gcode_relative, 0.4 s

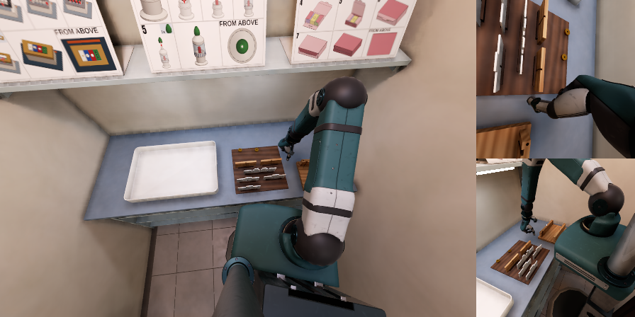R 543 -19 136, -3 -55 -83, 45 74 -50, 0, tips 62 32 116, 20 41 116, 5 36 71. Base. Camera 4 185 964, 47 9 -88, 18 -98 0

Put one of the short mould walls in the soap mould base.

G91 G1 X-5.8 Y78.9 Z-31.0 A-0.6 B7.5 C13.5 S0.0
M100 (thumb) 2.4 -0.4 -0.8
